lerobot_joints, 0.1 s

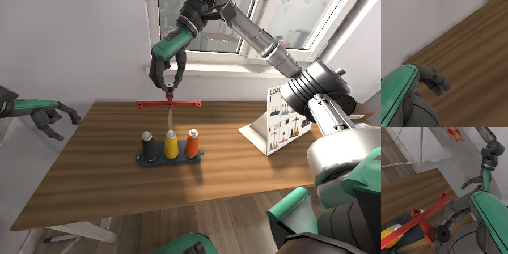R joints 103 50 -67 89 121 -92 -51, 499 -162 300, 1 0 -100, -12 99 0, 21, tips 15 29 124, 23 65 125, 6 66 125, -10 43 56, -22 42 51. L joints 92 54 -79 93 90 -55 12, 600 159 143, -11 -19 -98, -88 48 0, 58, tips 15 -10 125, 24 -83 126, 6 -83 126, -10 -40 66, -22 -40 59. Torso joints 187. Base. Head -28 34. Camera 164 -41 475, 61 -38 -69, -45 -89 9
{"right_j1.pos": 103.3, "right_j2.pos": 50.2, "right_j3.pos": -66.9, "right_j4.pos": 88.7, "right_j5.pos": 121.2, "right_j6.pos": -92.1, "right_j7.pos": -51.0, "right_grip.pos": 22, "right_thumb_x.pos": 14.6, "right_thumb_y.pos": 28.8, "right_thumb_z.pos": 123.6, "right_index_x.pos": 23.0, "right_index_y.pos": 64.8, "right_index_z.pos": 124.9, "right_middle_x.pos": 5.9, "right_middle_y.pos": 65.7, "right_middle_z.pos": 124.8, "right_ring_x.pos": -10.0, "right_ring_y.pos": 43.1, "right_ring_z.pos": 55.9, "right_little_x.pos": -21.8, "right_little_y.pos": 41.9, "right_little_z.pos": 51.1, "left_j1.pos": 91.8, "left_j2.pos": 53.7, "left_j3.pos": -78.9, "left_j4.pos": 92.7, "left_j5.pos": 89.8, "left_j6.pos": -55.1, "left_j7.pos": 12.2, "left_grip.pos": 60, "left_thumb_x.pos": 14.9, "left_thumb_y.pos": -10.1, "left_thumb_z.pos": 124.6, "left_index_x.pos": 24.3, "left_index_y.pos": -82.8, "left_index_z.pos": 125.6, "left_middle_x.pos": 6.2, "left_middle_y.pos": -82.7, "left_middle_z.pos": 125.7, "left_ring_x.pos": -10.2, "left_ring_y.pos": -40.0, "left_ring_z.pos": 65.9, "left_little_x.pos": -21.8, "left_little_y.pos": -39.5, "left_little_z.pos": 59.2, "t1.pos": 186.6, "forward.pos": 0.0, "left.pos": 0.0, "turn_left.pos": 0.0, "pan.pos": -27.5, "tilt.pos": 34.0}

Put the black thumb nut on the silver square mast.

{"right_j1.pos": 103.2, "right_j2.pos": 50.3, "right_j3.pos": -66.9, "right_j4.pos": 88.8, "right_j5.pos": 121.1, "right_j6.pos": -92.0, "right_j7.pos": -51.1, "right_grip.pos": 7, "right_thumb_x.pos": 15.0, "right_thumb_y.pos": 41.1, "right_thumb_z.pos": 120.1, "right_index_x.pos": 22.7, "right_index_y.pos": 60.7, "right_index_z.pos": 123.5, "right_middle_x.pos": 5.9, "right_middle_y.pos": 58.4, "right_middle_z.pos": 122.1, "right_ring_x.pos": -10.2, "right_ring_y.pos": 43.4, "right_ring_z.pos": 55.7, "right_little_x.pos": -21.3, "right_little_y.pos": 41.3, "right_little_z.pos": 51.1, "left_j1.pos": 91.8, "left_j2.pos": 53.7, "left_j3.pos": -78.9, "left_j4.pos": 92.7, "left_j5.pos": 89.8, "left_j6.pos": -55.1, "left_j7.pos": 12.2, "left_grip.pos": 61, "left_thumb_x.pos": 15.2, "left_thumb_y.pos": -9.5, "left_thumb_z.pos": 124.6, "left_index_x.pos": 24.2, "left_index_y.pos": -82.7, "left_index_z.pos": 125.6, "left_middle_x.pos": 6.1, "left_middle_y.pos": -82.5, "left_middle_z.pos": 125.7, "left_ring_x.pos": -10.2, "left_ring_y.pos": -39.9, "left_ring_z.pos": 65.9, "left_little_x.pos": -21.5, "left_little_y.pos": -39.5, "left_little_z.pos": 58.9, "t1.pos": 186.6, "forward.pos": 0.0, "left.pos": 0.0, "turn_left.pos": 0.0, "pan.pos": -27.5, "tilt.pos": 34.0}
